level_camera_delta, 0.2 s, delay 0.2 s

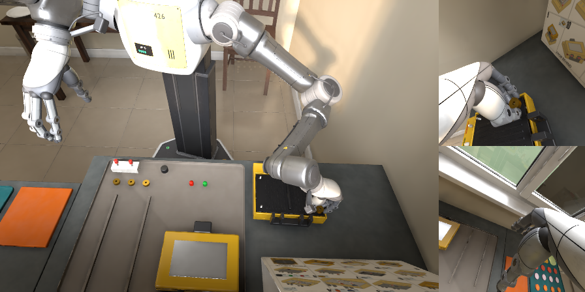R -319 393 412, 0 100 0, -30 0 -95, 104, tips 9 -10 133, 25 112 135, 7 113 135, -11 113 131. L 318 768 379, 0 100 0, -99 0 -13, 17, tips 15 -32 134, 26 -66 136, 6 -65 135, -11 -45 64. Base. Camera 836, 0 77 64, 100 0 0

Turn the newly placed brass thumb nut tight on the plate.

R500500500 L501501499500535500485t501494499i499506498m500502499r500500500 B500500500
